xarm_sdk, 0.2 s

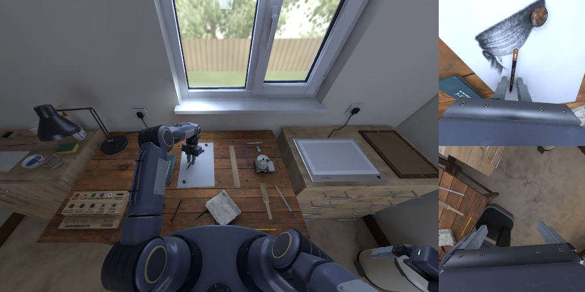R 32 -470 283, 0 0 -100, -77 -64 0, 110. L 561 176 17, -32 14 -94, -41 -91 0, 22. Base. Head 0 50. Camera 48 -1 780, 64 0 -77, 0 -100 0
right.set_servo_cartesian([32.1, -469.6, 282.7, -179.9, -0.1, -49.9])
right.set_gripper_position(850)
left.set_servo_cartesian([561.1, 176.3, 17.2, -180.0, 20.2, -24.3])
left.set_gripper_position(167)
base.move(0.0, 0.0, 0.0)
head.move(0.0, 49.9)

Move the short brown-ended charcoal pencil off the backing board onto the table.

right.set_servo_cartesian([32.1, -469.5, 282.9, -179.9, -0.1, -49.9])
left.set_servo_cartesian([560.9, 175.9, 16.5, -179.8, 20.0, -24.2])
left.set_gripper_position(90)
base.move(-0.1, 0.0, 0.0)
